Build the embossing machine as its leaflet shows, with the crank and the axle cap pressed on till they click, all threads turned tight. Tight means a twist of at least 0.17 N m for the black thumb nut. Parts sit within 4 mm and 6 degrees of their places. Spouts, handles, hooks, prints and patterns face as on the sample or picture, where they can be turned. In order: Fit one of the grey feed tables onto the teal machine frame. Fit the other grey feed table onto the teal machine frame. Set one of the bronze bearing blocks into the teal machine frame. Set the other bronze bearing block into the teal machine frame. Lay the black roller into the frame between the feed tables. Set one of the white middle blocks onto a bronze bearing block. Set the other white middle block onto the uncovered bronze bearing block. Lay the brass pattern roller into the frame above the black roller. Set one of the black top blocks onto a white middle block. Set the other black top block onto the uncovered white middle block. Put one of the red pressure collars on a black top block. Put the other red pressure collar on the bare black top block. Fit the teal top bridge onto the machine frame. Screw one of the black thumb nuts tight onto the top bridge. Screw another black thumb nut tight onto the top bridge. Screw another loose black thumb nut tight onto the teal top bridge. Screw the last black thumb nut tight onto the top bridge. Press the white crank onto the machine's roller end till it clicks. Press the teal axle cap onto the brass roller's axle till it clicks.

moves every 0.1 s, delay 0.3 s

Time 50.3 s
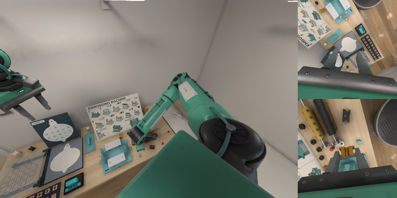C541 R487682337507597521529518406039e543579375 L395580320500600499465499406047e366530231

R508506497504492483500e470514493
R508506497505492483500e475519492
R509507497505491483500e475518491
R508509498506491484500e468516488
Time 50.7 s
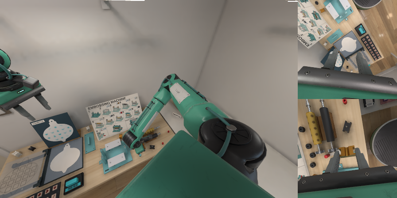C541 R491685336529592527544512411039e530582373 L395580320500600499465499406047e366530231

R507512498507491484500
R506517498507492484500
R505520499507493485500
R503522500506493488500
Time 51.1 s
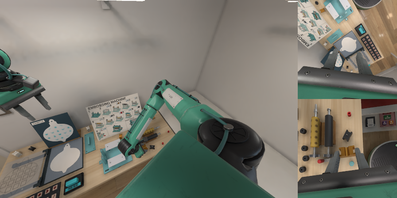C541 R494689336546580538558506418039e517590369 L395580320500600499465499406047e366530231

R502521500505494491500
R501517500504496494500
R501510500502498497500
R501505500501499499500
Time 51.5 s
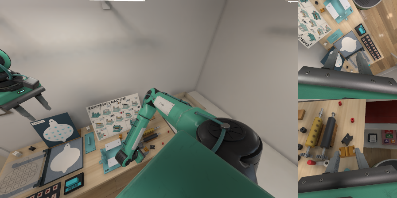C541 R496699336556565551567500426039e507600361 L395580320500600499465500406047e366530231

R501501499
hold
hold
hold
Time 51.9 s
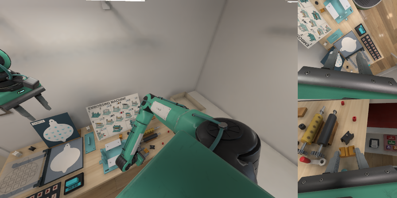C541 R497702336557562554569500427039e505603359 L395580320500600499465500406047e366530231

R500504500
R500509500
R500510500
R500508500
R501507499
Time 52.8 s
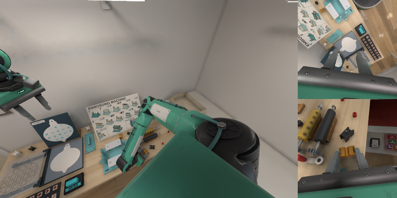C541 R496707336557562554569500427039e505606357 L395580320500600499465500406047e366530231

hold
R500501500499500501513
hold
hold
R501499499500500500500
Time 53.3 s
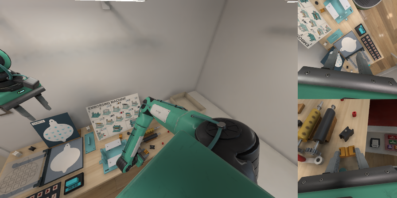C541 R496707336557562554569500427040e505606357 L395580320500600499465500406047e366530231

R501496499
R501491498500501500500
R501481499499502501500e501486509
R501469499498504502500e505478514
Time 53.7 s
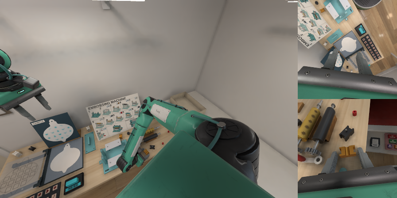C541 R496707336557562554569500427052e505606357 L395580320500600499465500406047e366530231

R501458499498506503500e511471519
R502451498497508503500e517469520
R503449498497511504500e522467521
R503448498496514506500e527467520
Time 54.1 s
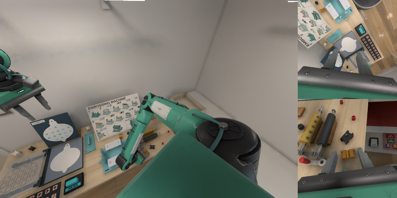C541 R496698336558564550565500424052e508597362 L395580320500600499465500406047e366530231

R503454498496515507500e530470518 L501499499
R503461498496516508500
R503470497496516508500
R502478497497516508500
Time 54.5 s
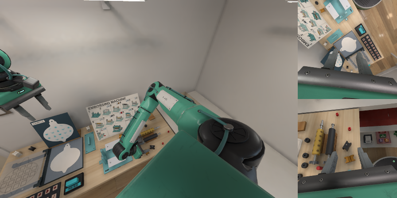C541 R497675335560572534550500413052e519584371 L395580320500600499465500406047e366530231

R502485498497516508500
R502490498498516508500
R501495499498516509495
R501499499498517509500
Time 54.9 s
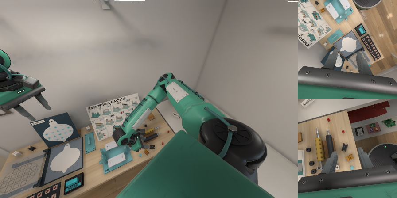C541 R497665334557580519531501405052e532577375 L395580320500600499465500406047e366530231

R501503499499517509500
R501506499500516509500
R501509499500516509500e522500499
R500510499501516509500
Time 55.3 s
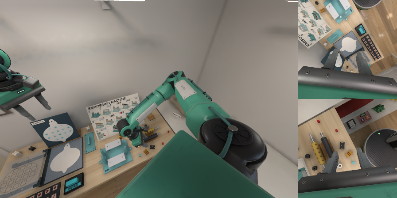C541 R498664334549587504507500400047e544577376 L395580320500600499465500406047e366530231

R500510500502516509500
R500510500502516509500
R500511500502516509500
R500513500503516509500
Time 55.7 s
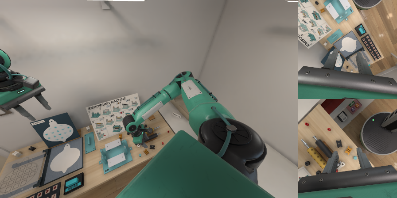C541 R498668335537593495483501401047e554577375 L395580320500600499465500406047e366530231

R500516500504516509500
R500519500504516509500
R499523500504516509500
R499527501505516508500
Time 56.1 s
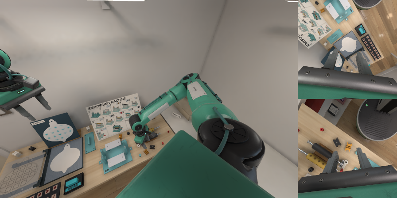C541 R498675335521597492458501409047e562580373 L395580320500600499465499406047e366530231

R499532501505515507500e503514496
R499536501505514506500e499517496
R499534500504512505500e497518495
R499528499503508504500e496517495
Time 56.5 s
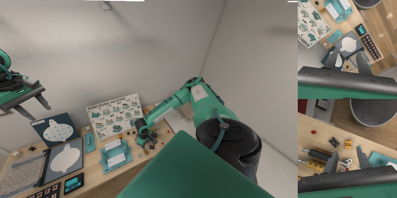C541 R498685336510599495440501420047e567585371 L395580320500600499465499406047e366530231

R499519500502505503500e496511497
R500511499
R500504499501501500500
R500501499501500500500
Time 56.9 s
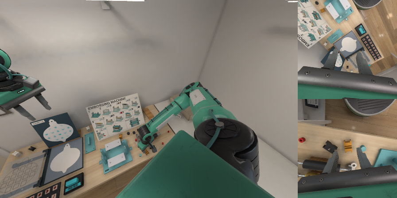C541 R498699337502600499428501431047e566591369 L395580320500600499465499406047e366530231

hold
hold
hold
R499503498500501500490
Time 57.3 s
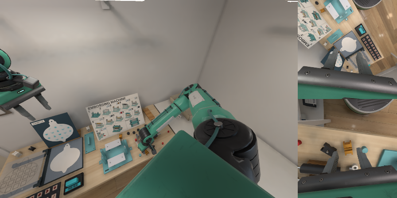C541 R498701337502600500427501431047e566592369 L395580320500600499465499406047e366530231

R499508498500502500500
R499512499500502500500
R499512499
R499509499501501500500
R500505499
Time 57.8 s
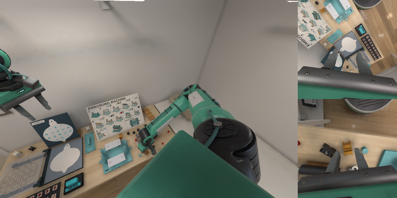C541 R497704337502600500426501433037e564594368 L395580320500600499465499406047e366530231

R500502499
hold
hold
R501499499500500500463
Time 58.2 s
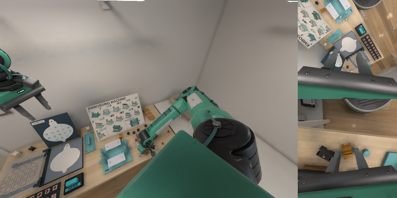C541 R497707337502600501425502433037e563596368 L395580320500600499465499406047e366530231

hold
hold
hold
hold
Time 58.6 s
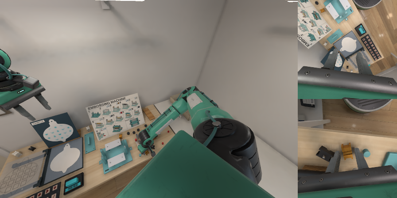C541 R497707337502600500425502433023e564596368 L395580320500600499465499406047e366530231

R500494499
R499487499
R496475499500501500500
R493465499500502500500e502485505
R484458500500503500500e496483507
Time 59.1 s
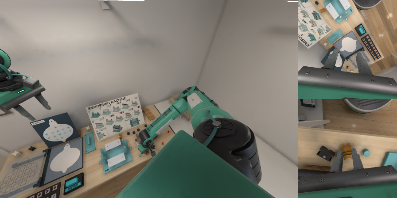C541 R497705337502600500425502433023e564595368 L395580320500600499465499406047e366530231

R476457501500505500500e489484508
R468459501500506500500
R464462501500508500500
R460466502500508500500
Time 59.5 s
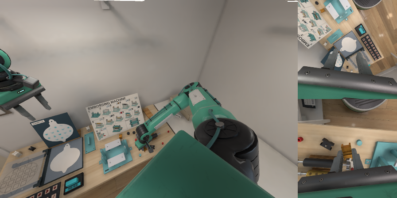C541 R490689338502600500422501437023e563588371 L395580320500600499465499406047e366530231

R459470502500508500500
R459473502500509500500
R462477501500509500500
R467485501501507500500e469497502
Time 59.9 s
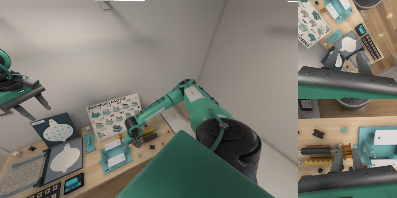C541 R474675339502600500416501447023e553586373 L395580320500600499465499406047e366530231

R474495501501505501500
R484505500500503501500
R492511500500502500500
R497510499
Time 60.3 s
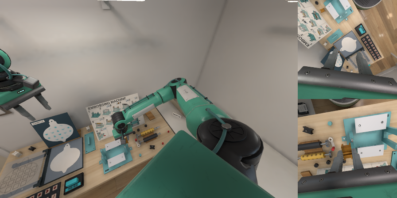C541 R459669340501600500410501457023e541585374 L395580320500600499465500406047e367530231

R499506499
hold
R501500499
hold
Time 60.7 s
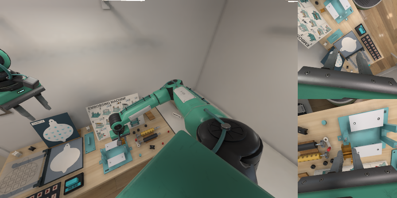C541 R457673340502600500409502458023e538588373 L395580320500600499465500406047e366530231

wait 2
R501504499
R501509499
R501511498
R500510498
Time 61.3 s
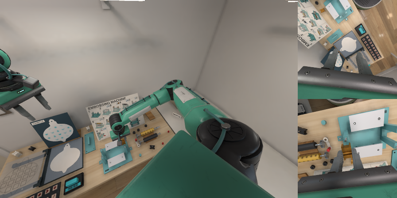C541 R458674340502600500409502458023e538588373 L395580320500600499465500406047e366530231

R500509499
R500507499
R500505499
R501504499
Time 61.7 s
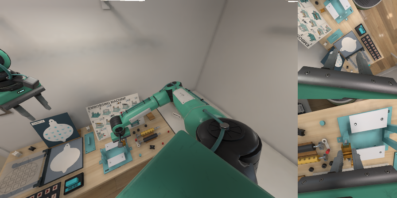C541 R458679340502600500410502457023e538591372 L395580320500600499465500406047e366530231

hold
R501500498499500500500
hold
hold
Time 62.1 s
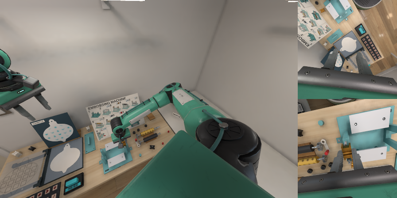C541 R458681340501600500410501457023e538592371 L395580320500600499465499406047e366530231

R501504498
R500512498
R500524498e493510496
R500531498e492514494
